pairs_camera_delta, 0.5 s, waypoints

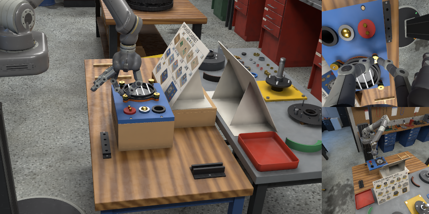R -144 -65 1604, -9 88 47, -100 -10 -1, 6, tips 0 -15 175, 30 124 157, 0 15 178, -30 125 157. Base. Camera 1694, 5 -88 -47

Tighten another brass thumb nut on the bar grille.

position x=+1 y=-7 z=-2 rotation rx=+0.2 ry=-4.7 rz=-2.4 grip=+32 thumb thumb_x=+0 thumb_y=-16 thumb_z=+1 index index_x=+0 index_y=+0 index_z=+1 middle middle_x=+0 middle_y=+14 middle_z=+0 ring ring_x=+0 ring_y=+0 ring_z=+0 | base forward=+0 left=+0 turn_left=+0.0
